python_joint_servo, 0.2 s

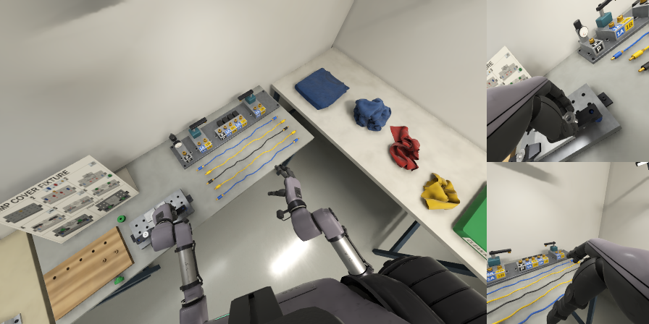R joints -40 17 136 163 34 -108, 342 -197 1090, 57 32 -75, 75 -57 33, 96, tips 15 -12 123, 26 105 124, 5 106 125, -16 106 122, -40 102 103. L joints -20 -4 107 -18 -51 25, 367 288 944, 3 0 -100, -94 -35 -3, 20, tips 15 -27 124, 22 -61 125, 5 -63 125, -12 -43 55, -28 -40 51. Torso joints 678. Base. Camera 213 -17 1765, 35 -11 -93, -30 -95 0
right.servo_j([-0.701, 0.293, 2.381, 2.838, 0.586, -1.889])
right.gripper.move(0.096)
right.move_thumb(0.015, -0.012, 0.123)
right.move_index(0.026, 0.105, 0.124)
right.move_middle(0.005, 0.106, 0.125)
right.move_ring(-0.016, 0.106, 0.122)
right.move_little(-0.040, 0.102, 0.103)
left.servo_j([-0.346, -0.064, 1.862, -0.322, -0.884, 0.440])
left.gripper.move(0.020)
left.move_thumb(0.015, -0.027, 0.124)
left.move_index(0.022, -0.061, 0.125)
left.move_middle(0.005, -0.063, 0.125)
left.move_ring(-0.012, -0.043, 0.055)
left.move_little(-0.028, -0.040, 0.051)
torso.move(0.678)
base.move(0.000, 0.000, 0.000)

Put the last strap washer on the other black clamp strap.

left.servo_j([-0.340, -0.065, 1.848, -0.326, -0.876, 0.444])
left.gripper.move(0.005)
left.move_thumb(0.016, -0.038, 0.121)
left.move_index(0.022, -0.055, 0.123)
left.move_middle(0.005, -0.059, 0.123)
left.move_ring(-0.012, -0.042, 0.056)
left.move_little(-0.027, -0.040, 0.051)
